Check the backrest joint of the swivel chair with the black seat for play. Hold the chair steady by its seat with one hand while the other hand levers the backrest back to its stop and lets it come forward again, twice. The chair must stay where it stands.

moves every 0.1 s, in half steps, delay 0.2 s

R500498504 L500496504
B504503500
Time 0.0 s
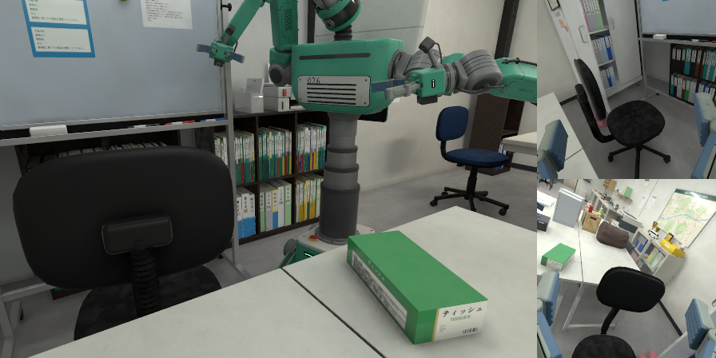C518 R462486527512510401405474485116e512418582 L562511445402517509508494599116e693514469

B513510500
B525520500
B536529500
B544534501
B547536501
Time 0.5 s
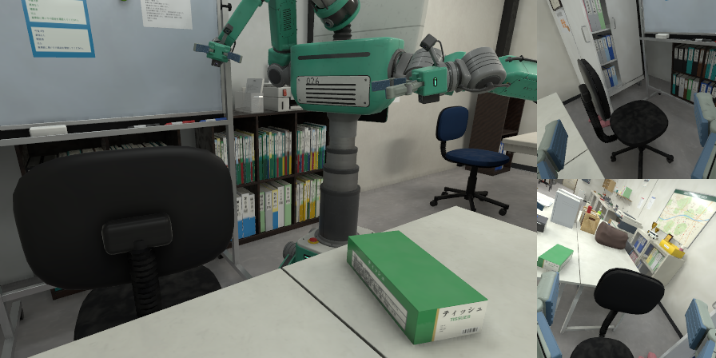C518 R460486517512510401404474486116e512418571 L560511435402518509508494600116e692514457

B544534500
B538529500
B528520500
B515510500
hold
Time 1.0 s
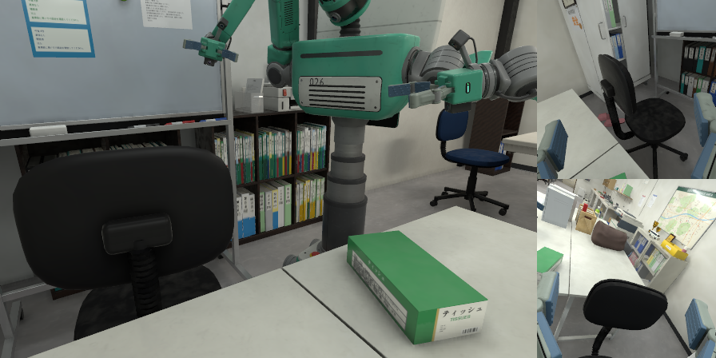C518 R460486487512511401405474485116e509418544 L560512406402517509508493599116e691514431

hold
hold
hold
hold
hold
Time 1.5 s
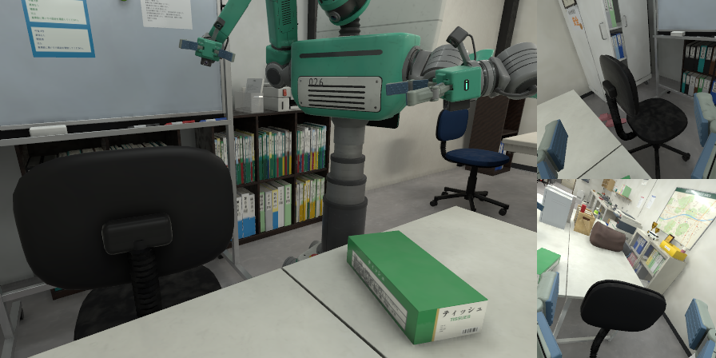C518 R458486489512510401404474485116e508418544 L557511407402518509508494599116e690513430

hold
hold
hold
hold
R488518507498500494500e460498508 L486500501
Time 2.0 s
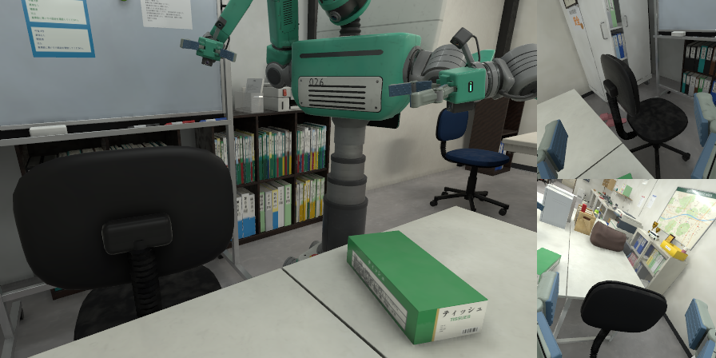C518 R459486488512510401405474485116e509418543 L559511406402517509508494599116e690514430

R477542511499500486500e417502516 L472504499500502502500
R463570514499500478500 L454506498502504502500
R459588518499500474500 L448506497502504502500
R463600518500502468500e373558474 L456506498
R469604516500506466500e381570470 L468504498500502500500
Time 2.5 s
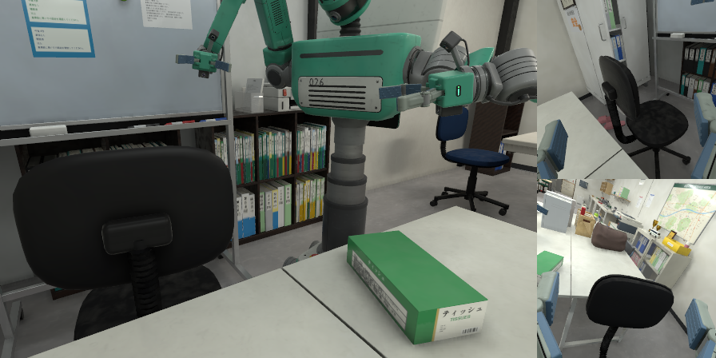C518 R453499490514507401402487485116e487422544 L550513405402516511510493599116e685506422

R481606515502508466500e389578472 L476502501502502502500
R487608515502510464500e395586477 L476502501
R493612514502510464500e403596477 L470504498
R499614514502512462500e402600499 L466504498
R505612512504514462500e405602517 L462502500502500500500
